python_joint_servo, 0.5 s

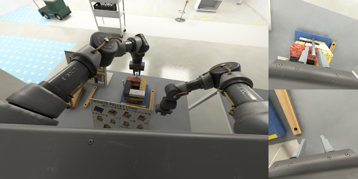R joints 72 26 -124 114 -56 -31 3, 342 -201 78, 0 0 -100, -15 -99 0, 50. L joints 88 -14 -122 40 -67 22 -36, 617 2 222, 0 0 -100, -11 -99 0, 30. Torso joints 918. Base. Camera 118 2 798, 52 2 -86, 4 -100 0
right.servo_j([1.262, 0.447, -2.171, 1.991, -0.979, -0.540, 0.046])
right.gripper.move(0.050)
left.servo_j([1.536, -0.252, -2.127, 0.700, -1.169, 0.384, -0.637])
left.gripper.move(0.030)
torso.move(0.918)
base.move(0.000, 0.000, 0.000)

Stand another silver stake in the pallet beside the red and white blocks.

right.servo_j([1.262, 0.447, -2.171, 1.992, -0.979, -0.540, 0.047])
left.servo_j([1.581, -0.229, -2.090, 0.760, -1.199, 0.375, -0.621])
